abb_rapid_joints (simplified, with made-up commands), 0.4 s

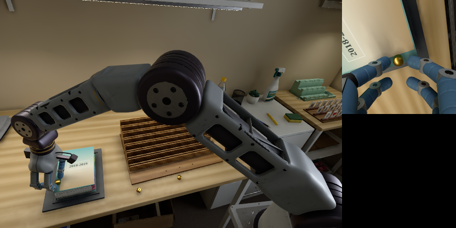R joints 23 52 70 2 51 -104, 962 -272 876, 11 -2 -99, 17 99 0, 23, tips 18 -20 146, 18 20 146, -18 19 146, -18 -19 146. Torso joints 387. Base. Camera 693 164 1458, -19 -79 -58, -98 16 10
MoveAbsJ [22.6,52.2,70.5,1.8,51.3,-104.1], v10, fine, tool0;
g_MoveTo 23.4;
Set_thumb [18.4,-19.6,146.4];
Set_index [18.4,19.8,146.2];
Set_middle [-18.4,19.3,146.0];
Set_ring [-18.4,-18.9,146.0];
Set_torso [387.1];
Set_base [0.0,0.0,0.0];

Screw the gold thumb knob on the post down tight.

MoveAbsJ [23.4,53.2,68.3,7.5,56.6,-159.4], v60, fine, tool0;
g_MoveTo 13.3;
Set_thumb [18.4,-13.6,146.4];
Set_index [18.4,14.7,146.2];
Set_middle [-18.4,14.3,146.1];
Set_ring [-18.4,-14.9,146.0];
Set_base [-0.2,0.0,0.0];
